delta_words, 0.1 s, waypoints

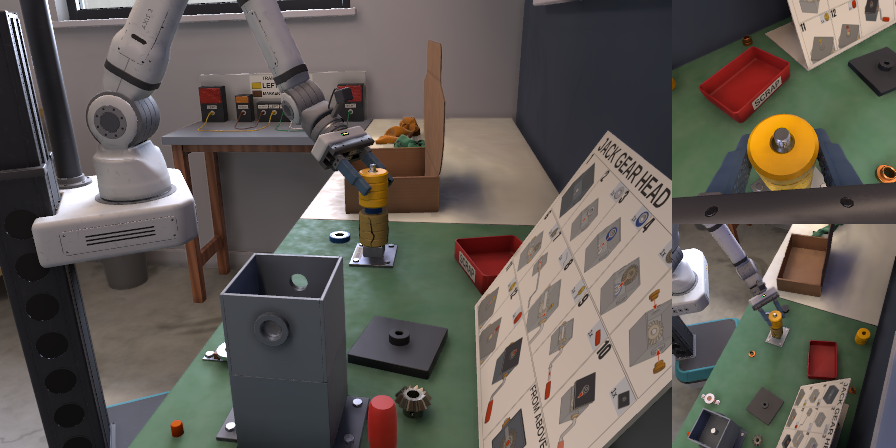R 61 275 966, 58 60 -55, -69 0 -72, 53. Camera 421, -1 34 94, 100 4 0

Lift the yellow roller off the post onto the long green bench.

R up 10 ccw 1 close 10
